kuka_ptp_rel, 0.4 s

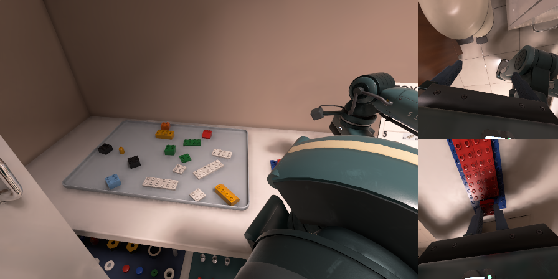R joints 96 140 -88 112 -92 97 -60, 76 -600 845, -1 0 -100, 52 -85 -1, 24. L joints -46 14 -2 125 1 -80 -161, 133 283 528, 0 13 -99, 13 -98 -13, 110. Torso joints 264. Base. Head -50 36. Camera 86 -67 1208, 52 -62 -58, -77 -64 0

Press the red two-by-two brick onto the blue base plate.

R: PTP_REL {A1 0.33, A2 0.71, A3 -2.83, A4 0.77, A5 -1.69, A6 -2.67, A7 -0.35}
R: GRIP(13.0)
